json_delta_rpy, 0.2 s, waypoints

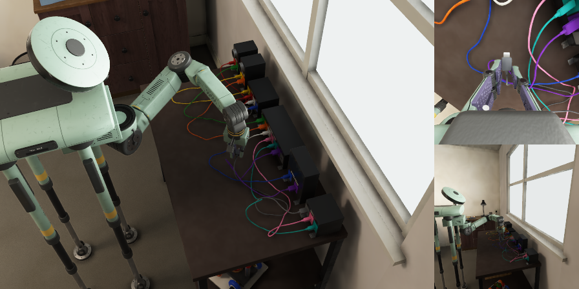R 628 -139 98, 7 9 -99, 79 -61 0, 19. Base. Camera 239 -1173 1483, 18 61 -77, 95 -32 -3

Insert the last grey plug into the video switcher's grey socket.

{"arm": {"position": {"x": 23.0, "y": -13.3, "z": -1.6}, "rotation": {"roll": 0.1, "pitch": -0.1, "yaw": -17.4}, "grip": 0.00}, "base": {"forward": 0.1, "left": 0.0, "turn_left": 0.0}}
